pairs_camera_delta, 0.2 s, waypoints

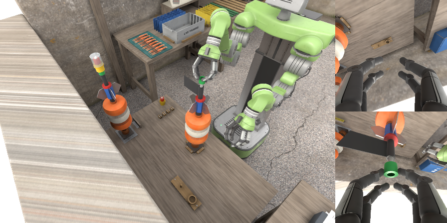R 157 -155 884, -26 91 32, 85 37 -37, 25, tips 18 -21 147, 18 21 147, -18 13 144, -18 -12 144. L 309 142 906, -36 84 41, 30 52 -80, 35, tips 18 26 147, 18 -25 147, -18 -25 146, -18 25 146. Base. Camera 1235, -6 -63 -77

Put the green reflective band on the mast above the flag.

R: position x=+1 y=+9 z=+11 rotation rx=+0.1 ry=+0.0 rz=-0.1 grip=-15 thumb thumb_x=+0 thumb_y=+9 thumb_z=-3 index index_x=+0 index_y=-11 index_z=-4 middle middle_x=+0 middle_y=-4 middle_z=-1 ring ring_x=+0 ring_y=+4 ring_z=-1 | L: position x=+0 y=+0 z=+0 grip=-1 index index_x=+0 index_y=+0 index_z=+0 middle middle_x=+0 middle_y=+0 middle_z=+0 ring ring_x=+0 ring_y=+0 ring_z=+0 | base forward=+0 left=+0 turn_left=+0.0
